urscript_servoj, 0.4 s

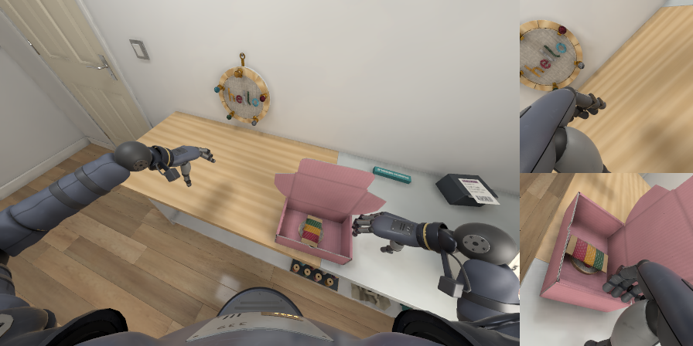R joints -23 25 37 136 70 -95 -50, 304 -326 109, 9 -3 -100, 61 79 3, 66, tips 15 7 124, 21 87 125, 4 87 125, -12 88 122, -28 90 109. L joints 42 61 -47 117 61 -52 13, 525 210 167, 14 -10 -99, -81 57 -17, 96, tips 15 12 123, 21 -106 124, 4 -107 125, -13 -107 121, -28 -104 102. Torso joints 725. Base. Head 0 50. Camera 127 1 632, 64 0 -77, 0 -100 0
servoj([-0.4065, 0.4287, 0.6455, 2.3690, 1.2193, -1.6590, -0.8655]) # right
rq_move(81) # right
set_thumb([0.015, 0.007, 0.124]) # right
set_index([0.021, 0.087, 0.125]) # right
set_middle([0.004, 0.087, 0.125]) # right
set_ring([-0.012, 0.088, 0.122]) # right
set_little([-0.028, 0.090, 0.109]) # right
servoj([0.7243, 1.0707, -0.8216, 2.0368, 1.0601, -0.9019, 0.2331]) # left
rq_move(0) # left
set_thumb([0.015, 0.012, 0.123]) # left
set_index([0.021, -0.106, 0.124]) # left
set_middle([0.004, -0.107, 0.125]) # left
set_ring([-0.013, -0.107, 0.121]) # left
set_little([-0.028, -0.104, 0.102]) # left
set_torso([0.725])
set_base([0.000, 0.000, 0.0000])
set_head([0.0012, 0.8726])

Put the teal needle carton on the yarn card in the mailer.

servoj([-0.4565, 0.3956, 0.8708, 2.2715, 1.2295, -1.6208, -0.8333]) # right
set_thumb([0.015, 0.006, 0.124]) # right
set_ring([-0.012, 0.087, 0.122]) # right
servoj([0.7247, 1.0700, -0.8217, 2.0364, 1.0590, -0.9022, 0.2332]) # left
set_thumb([0.015, 0.013, 0.123]) # left
set_base([0.000, 0.000, -0.0004])
set_head([0.0035, 0.8722])
